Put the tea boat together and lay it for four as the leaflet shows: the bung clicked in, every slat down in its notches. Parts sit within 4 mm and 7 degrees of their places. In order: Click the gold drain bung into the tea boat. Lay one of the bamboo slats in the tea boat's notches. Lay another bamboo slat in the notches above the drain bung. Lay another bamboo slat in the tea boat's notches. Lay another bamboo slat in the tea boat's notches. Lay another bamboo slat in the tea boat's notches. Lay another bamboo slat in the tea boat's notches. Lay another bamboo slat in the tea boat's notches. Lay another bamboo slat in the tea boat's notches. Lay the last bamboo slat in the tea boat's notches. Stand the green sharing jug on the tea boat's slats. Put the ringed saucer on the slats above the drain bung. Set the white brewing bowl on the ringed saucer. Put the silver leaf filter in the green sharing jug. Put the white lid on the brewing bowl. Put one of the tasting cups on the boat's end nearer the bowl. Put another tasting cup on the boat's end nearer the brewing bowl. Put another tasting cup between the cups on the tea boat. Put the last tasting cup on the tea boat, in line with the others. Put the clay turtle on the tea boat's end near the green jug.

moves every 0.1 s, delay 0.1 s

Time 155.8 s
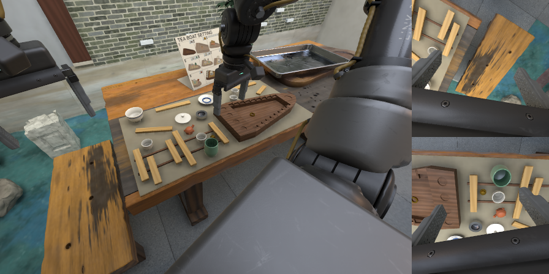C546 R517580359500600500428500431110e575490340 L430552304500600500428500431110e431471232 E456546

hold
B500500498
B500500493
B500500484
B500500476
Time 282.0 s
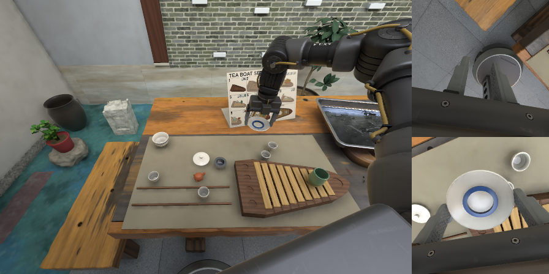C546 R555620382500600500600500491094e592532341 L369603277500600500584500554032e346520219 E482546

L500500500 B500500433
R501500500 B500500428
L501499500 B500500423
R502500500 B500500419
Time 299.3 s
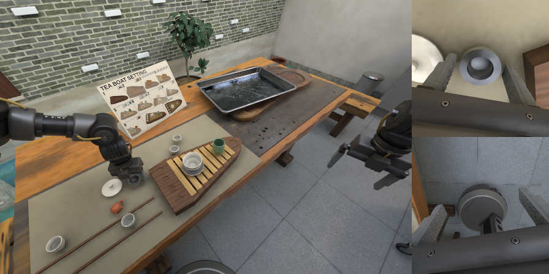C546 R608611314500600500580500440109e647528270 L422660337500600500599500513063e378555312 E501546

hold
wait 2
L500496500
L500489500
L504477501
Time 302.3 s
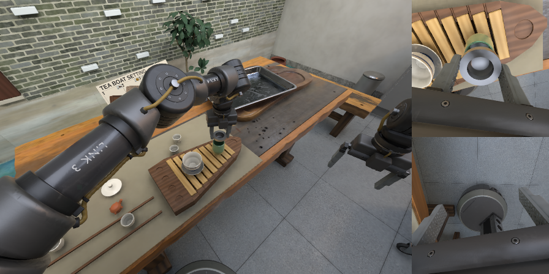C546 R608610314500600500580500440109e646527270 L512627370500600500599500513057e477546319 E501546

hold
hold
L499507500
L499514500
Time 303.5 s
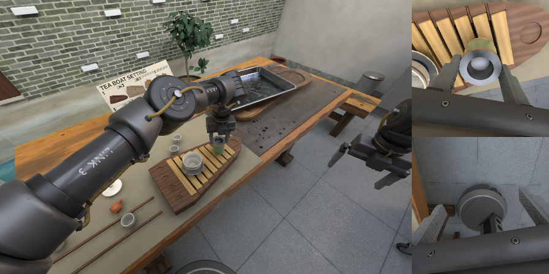C546 R608610314500600500580500440109e647527270 L512635370500600500599500513059e477552319 E501546

hold
L500497500
L500486500
L496476498500500500464
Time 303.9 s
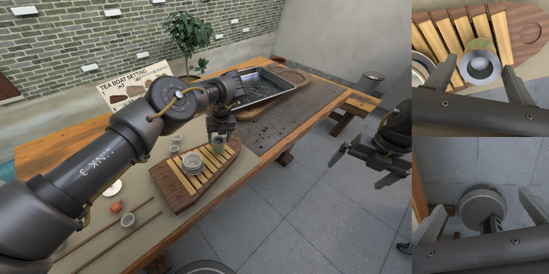C546 R608610314500600500580500440109e647527270 L512635370500600500599500513069e478552319 E501546

L479477492e458469517
L461486486
L448493482
L443498481e423485516
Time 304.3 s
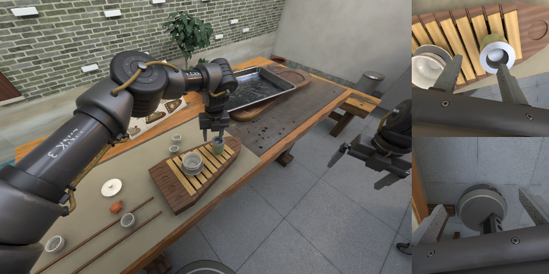C546 R608610314500600500580500440109e646527270 L503628367500600501599500513046e463542324 E501546

L443502479e430484508
L443505478
L444507478
L443507479
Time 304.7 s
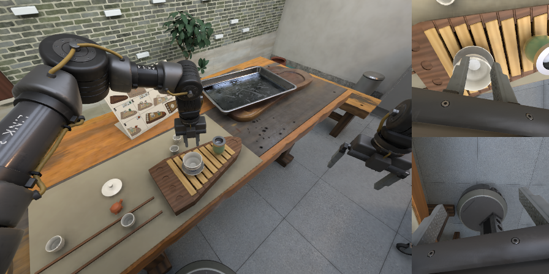C546 R608610313500600500580500440109e647527270 L484628360500600501599500513033e436536328 E502546

L443508480
L443508480
L444509479e447501487
L444510479e448501484
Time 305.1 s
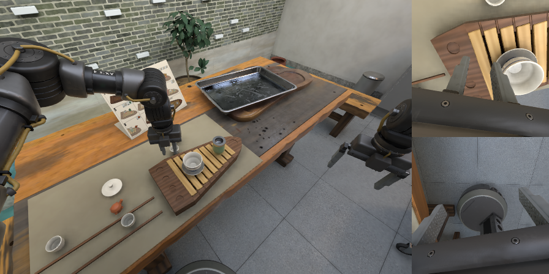C546 R608610313500600500580500440109e647527269 L459632351500600500599500513033e412537326 E502546

L444511479e448504481
L444511480e447510478
L443511479
L444511480
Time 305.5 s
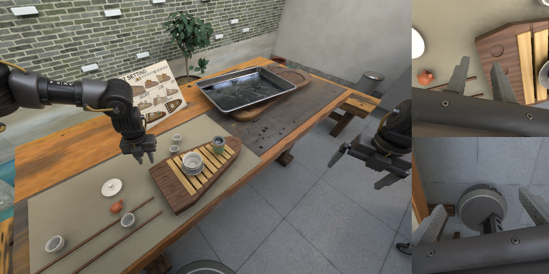C546 R608610314500600500580500440109e647527270 L437636343500600500599500513033e391539319 E501546

L444511479
L445511480
L444513480
L446515480
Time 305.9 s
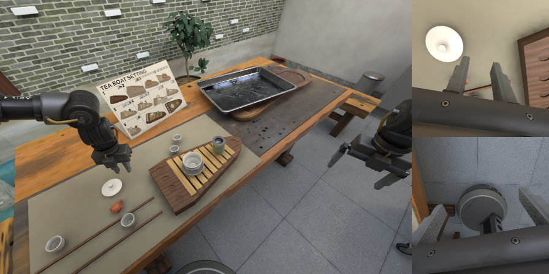C546 R608610314500600500580500440109e647527270 L415640335500600500599500513033e372543307 E501546

L458519484e472510472
L473522490e486510485
L488516496
L496507499
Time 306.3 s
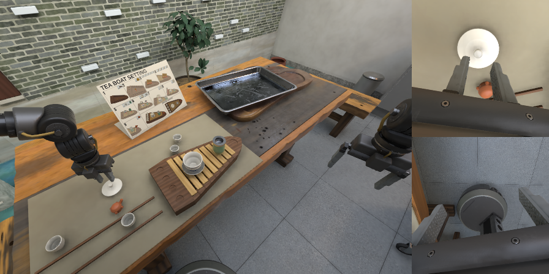C546 R608610314500600500580500440109e647527270 L401647330500600500599500513033e361547296 E502546

hold
hold
hold
L500508501
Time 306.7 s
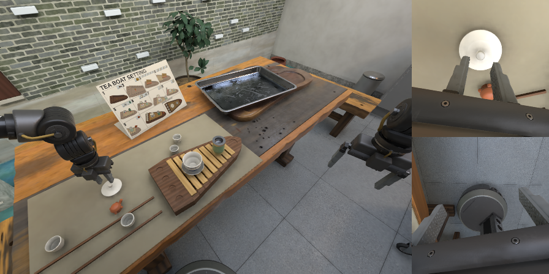C546 R608610314500600500580500440109e647527270 L400648329500600500599500513033e360547295 E501546

L500517501
L500522501
Re500500501 L500520500e500519500
L500514500
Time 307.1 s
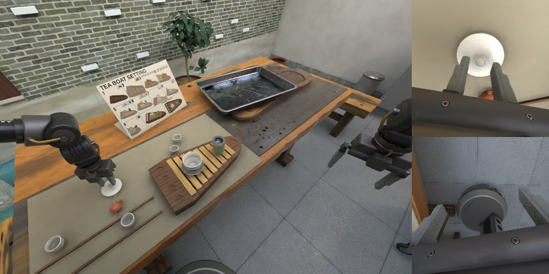C546 R608610314500600500580500440109e646527269 L400654329500600500599500513033e361550296 E501546

L499509499
hold
hold
L501500500
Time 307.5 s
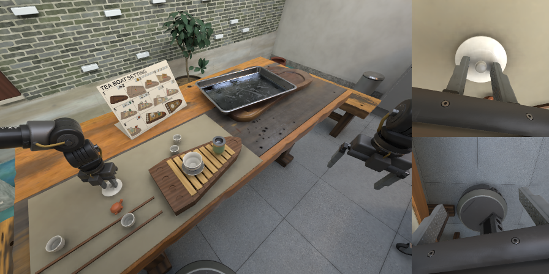C546 R608610314500600500580500440109e647528270 L400659329500600500599500513033e361555297 E501546

L500500500500500500467
hold
L500500500
hold
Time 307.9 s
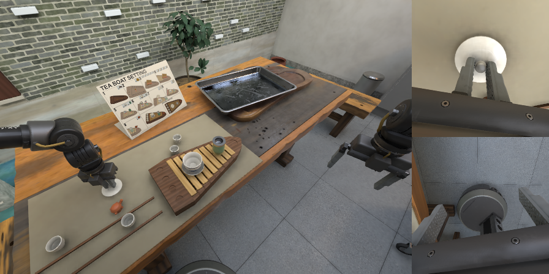C546 R608610314500600500580500440109e647528270 L400659329500600500599500513015e361555296 E501546

hold
hold
L505495501
L514485503
L527476506
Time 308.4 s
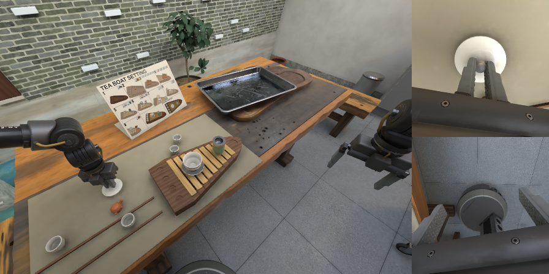C546 R608610314500600500580500440109e647528270 L401657329500600500599500513015e361555297 E501546

L540472508
L548471510
L551472511500500500500
L552474512e536483529
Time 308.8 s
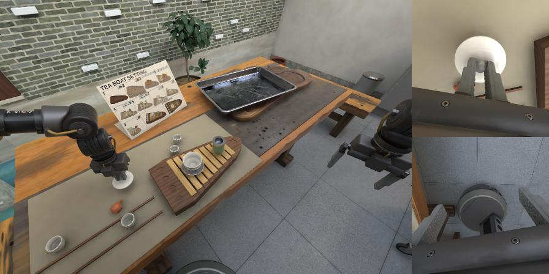C546 R608610314500600500580500440109e647528270 L416647333500600500599500513015e368550304 E501546

L552476511e542483529
L552477511e543483527
L553477511
L554478512e548480522
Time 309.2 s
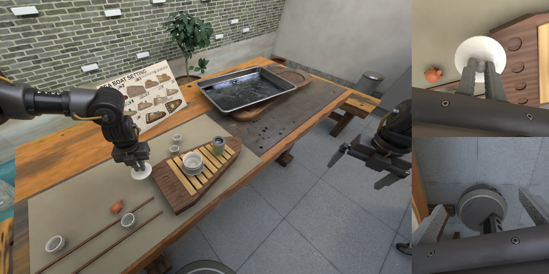C546 R608610314500600500580500440109e647528270 L434638337500600500599500513015e384544315 E501546

L554478511e550476519
L554479512e552477516
L555482512
L556487512
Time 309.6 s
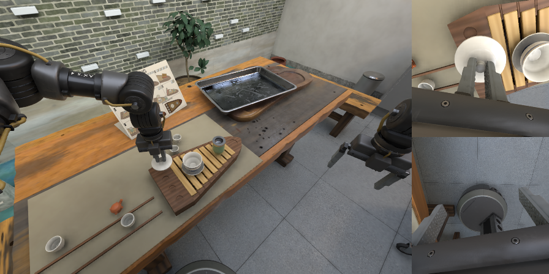C546 R608610314500600500580500440109e647528270 L458629342500600500599500513015e403535323 E501546

L556490512
L552495511
L543501509
L528504506
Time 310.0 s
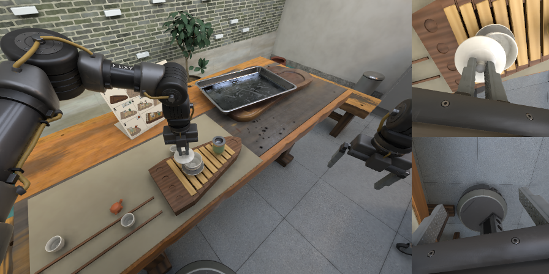C546 R608610314500600500580500440109e646528270 L479626347500600500599500513015e423534327 E501546

L512503503
L502501501
hold
hold
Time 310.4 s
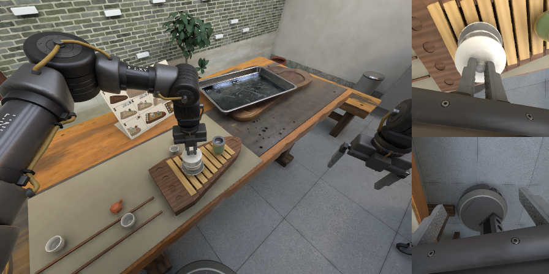C546 R608610314500600500580500440109e647528270 L484627348500600500599500513015e431535328 E501546

L500507500
L500514500
L500518500
L500515500
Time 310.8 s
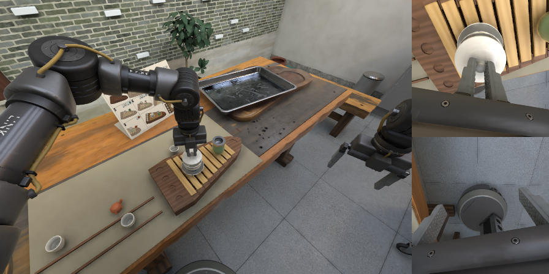C546 R608610314500600500580500440109e646528270 L484629348500600500599500513015e431537329 E501546

L499510500
L499506500
hold
L500502499500500500514
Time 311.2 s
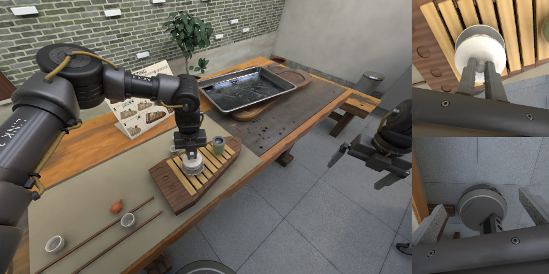C546 R608610314500600500580500440109e647528270 L484634348500600500599500513015e431540329 E501546

hold
hold
hold
L500499500
L500493500
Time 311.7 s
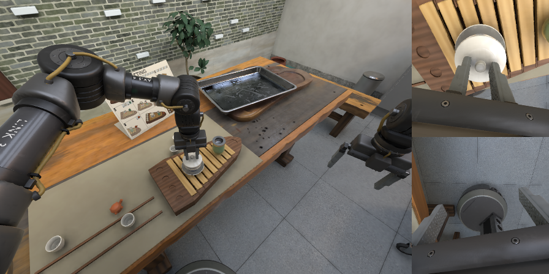C546 R608610314500600500580500440109e647528270 L484634348500600500599500513029e431541329 E501546

L498486502500500500532
L489480512
L479481524
L471493534e488492498
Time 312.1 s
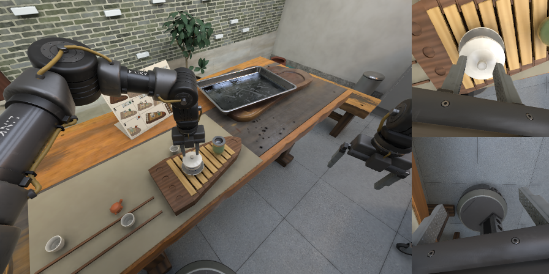C546 R608610314500600500580500440109e646528270 L482629351500600500599500513048e430538329 E501546

L467509538500499500500
L467520539
L469525538
L470529536
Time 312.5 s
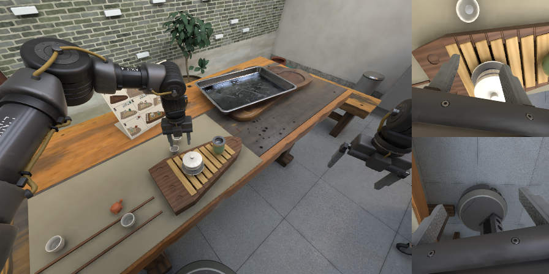C546 R608610314500600500580500440109e647528270 L470632365500600500599500514061e426538328 E501546

L472532532
L480531523
L489527514
L496517505
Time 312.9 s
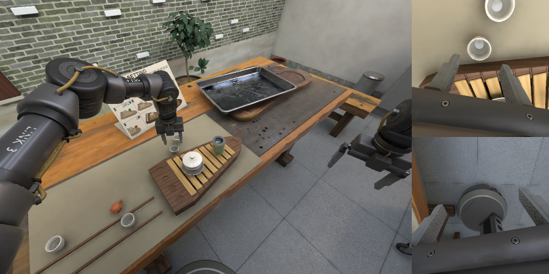C546 R608610313500600500580500440109e647528269 L460644376500600500599500514061e428547330 E501546

hold
L500501500
hold
hold
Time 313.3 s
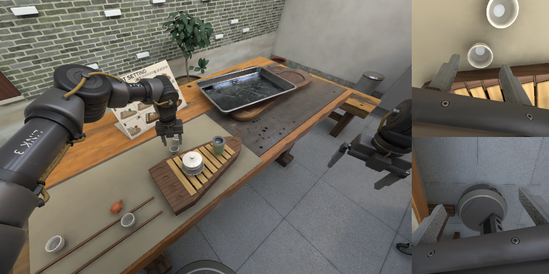C546 R608610314500600500580500440109e647528270 L459647377500600500599500514061e429551330 E501546

L500511499
L500521499
L500527498
L500524500
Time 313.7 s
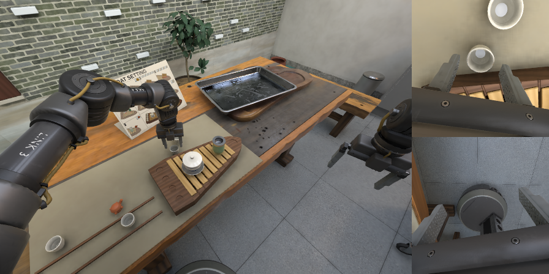C546 R608610314500600500580500440109e647528270 L459652377500600500599500514061e429554330 E501546

L500517500
L500509500
L500503500
L500502500
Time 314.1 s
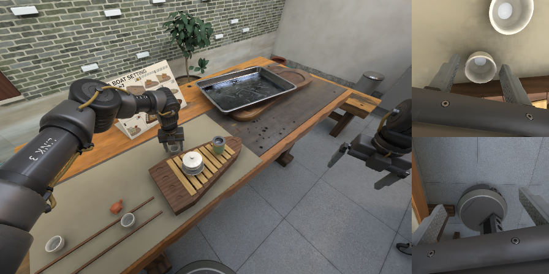C546 R608610314500600500580500440109e647528270 L459658377500600500599500514061e431559330 E501546

hold
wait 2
L500500500500500500477
hold
hold
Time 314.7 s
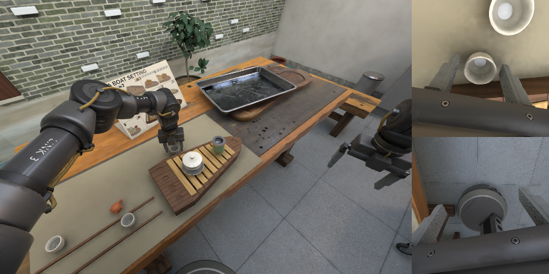C546 R608610314500600500580500440109e647528270 L459659377500600500599500514061e431559330 E501546

hold
hold
hold
L500494499
L500485499
